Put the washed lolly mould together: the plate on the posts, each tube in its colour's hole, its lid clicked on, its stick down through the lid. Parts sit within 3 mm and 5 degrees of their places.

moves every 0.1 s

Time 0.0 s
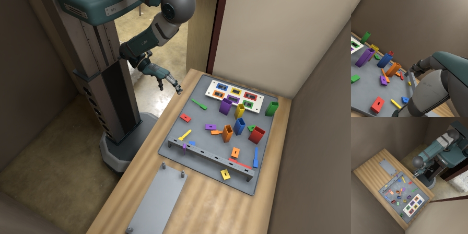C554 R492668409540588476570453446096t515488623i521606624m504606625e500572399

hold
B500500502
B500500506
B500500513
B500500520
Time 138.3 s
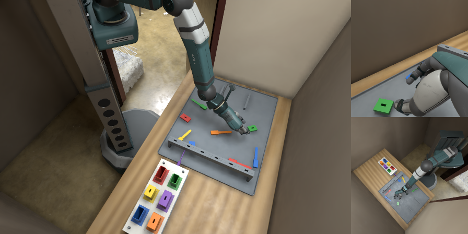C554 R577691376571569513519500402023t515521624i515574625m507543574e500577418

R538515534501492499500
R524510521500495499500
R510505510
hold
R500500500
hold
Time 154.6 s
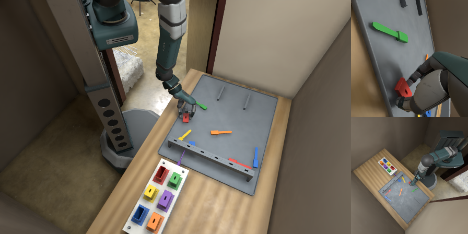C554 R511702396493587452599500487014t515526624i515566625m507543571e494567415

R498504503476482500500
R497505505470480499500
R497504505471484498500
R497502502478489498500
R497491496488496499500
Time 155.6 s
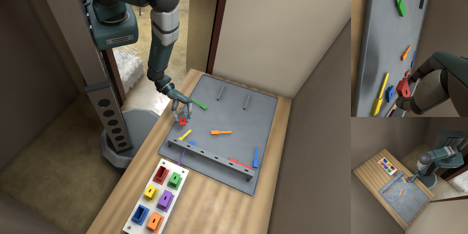C554 R505687379499559419600500499014t515526624i515566625m507543571e488566408

R478473432506517500500
R477476430507517499500
R477479429507516499500
R477482429506515499500
R477487431505514498500
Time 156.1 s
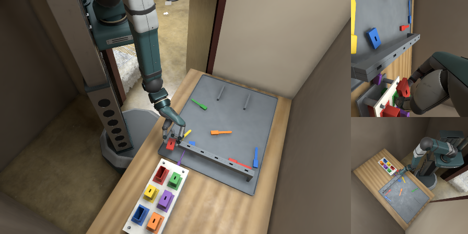C554 R493676344478568430595500470014t515526624i515566625m507543571e468551402

R479492436504512498500
R483501451503509499500
R488508467502505500500
R494508483
R498504495500501500500
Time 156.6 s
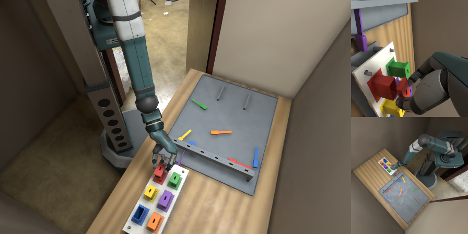C554 R484676322469572437590501457014t515526624i515566625m507543571e461554396

hold
hold
hold
R501505500499500499500
R502509500499501498500
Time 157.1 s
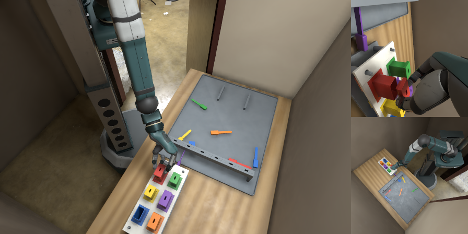C554 R484677322470572437590500457014t515526624i515566625m507543571e461555396

R501510501
R501508500
R500505500
hold
hold
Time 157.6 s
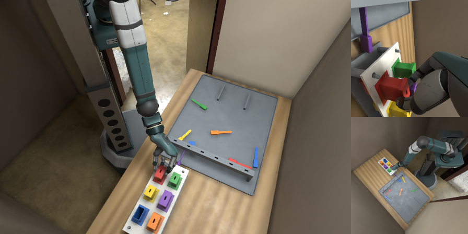C554 R485680322470572437590498456014t515526624i515566625m507543571e461558395

Rt500501500i500498500
Rt501500500i500499500
Rt500498500i500502500
Rt500497500i500503500
Ri500503500
Rt500499500i500503500m500500501
Rm500500502
hold
R500496500t501500500m500500502
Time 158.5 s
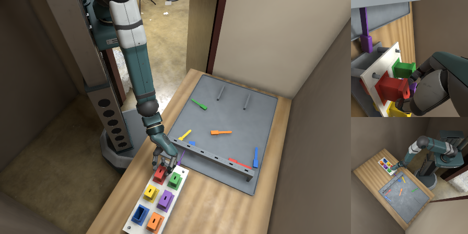C554 R485681322470572437590498456019t514523624i515570626m507543573e461559395

R500490500500499501500
R500487499506503499500t500506500i500494500
R499491497515510493500t500505500
R499494495521517488500t500505500i500494500
R499496494522521485500t500505500i500494500
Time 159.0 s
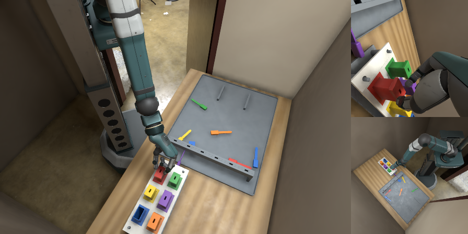C554 R484677321470584455583500445011t515528624i515565626m507543574e460553397

R498497495521525483500i500494500
R498498495519529481500t500504500i501494500m499500500
R498500496514524485500t500504500i501494500
R499504498507512492500t500505500
R500507500t500505500
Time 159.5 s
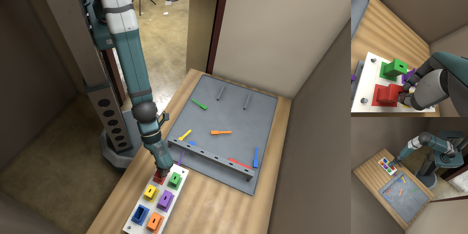C554 R484677320484598489555500417001t515534625i516557626m506543574e457553396

R499509501500500500500t501505499i501494498
R499510501t502515495i503485494m500500498
Rt502518493i503482492m501500497
R500506501t502513495i502490495m501500497
R500499499t501498501i499507502m500500502
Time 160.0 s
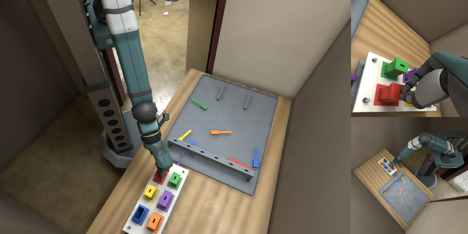C554 R484677321484598490555500416000t514540623i517549623m507543571e457553396

R500496499t502498502
hold
R500498501
hold
hold
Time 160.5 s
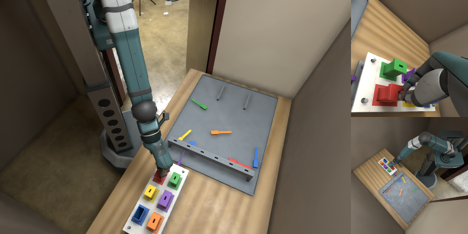C554 R484676321484598490555500416000t516537625i516555625m506543574e457552396

Rt500500499
hold
R501500500
hold
hold
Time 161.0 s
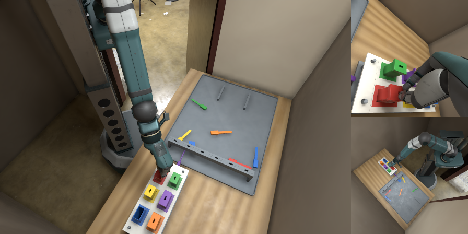C554 R484676320484598489555500417000t516538624i516555625m506543574e457552396

hold
R500484500t500490500i499510500
R500467500t500483500i499518500
R501446501
R503433505500499500500
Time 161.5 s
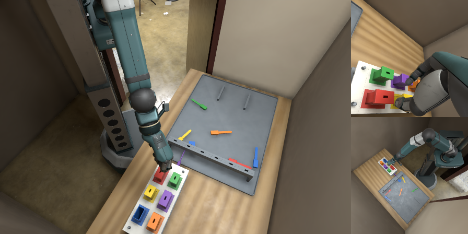C554 R485660321484598489555500417020t515523624i516572625m506543574e456544401

R513429515498493503500
R524436529496485506500
R533457541493478509500
R538480549490473510500
R539504550487471511500
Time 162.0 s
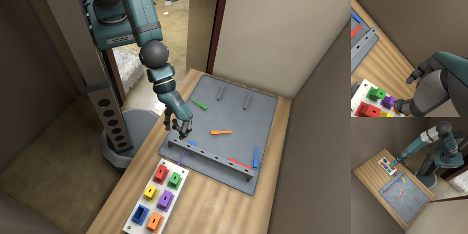C554 R499637338479593470580499441023t515521624i515573625m506543574e456524421

R538521548485470510500
R535540545482472509500
R531556542481474507500
R524569533482479505500
R517577524485484503500
